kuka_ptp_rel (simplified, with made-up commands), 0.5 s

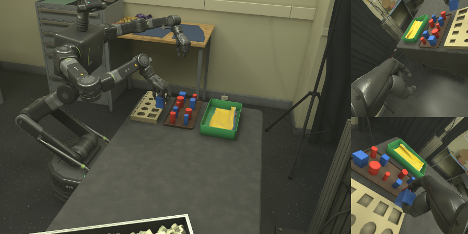R joints 92 45 -77 111 54 -82 64, 554 -157 125, 0 0 -100, 100 2 0, 35, tips 16 20 125, 24 70 125, 7 70 125, -10 42 56, -22 42 51. L joints 90 69 -64 95 95 -70 -12, 543 346 183, 0 0 -100, -81 59 0, 16, tips 15 -25 124, 16 -68 126, 6 -44 74, -10 -40 66, -21 -39 60. Torso joints 176. Base. Camera 964 -1642 932, -19 84 -51, 97 24 4

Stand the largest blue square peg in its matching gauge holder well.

R: PTP_REL {A1 -4.45, A2 5.98, A3 -0.81, A4 7.82, A5 -4.03, A6 1.40, A7 3.41}
R: GRIP(20.5)
L: PTP_REL {A1 0.01, A2 -0.04, A3 -0.01, A4 -0.05, A5 -0.01, A6 -0.01, A7 -0.02}
L: GRIP(16.3)
